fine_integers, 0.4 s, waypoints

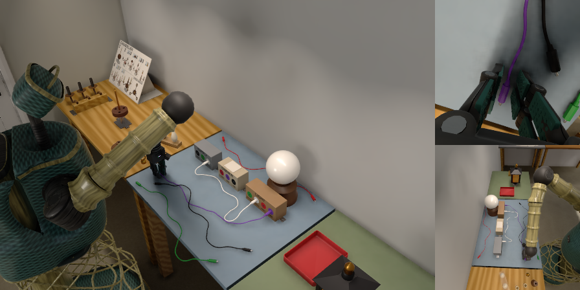R 478 181 19, 1 0 -100, -93 -36 -1, 23. Camera 212 -1362 1335, 28 74 -61, 92 -39 -6
47822,18100,1908,-25811,17808,-52,2333

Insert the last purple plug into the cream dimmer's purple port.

47799,18122,1525,-25807,17796,-55,17
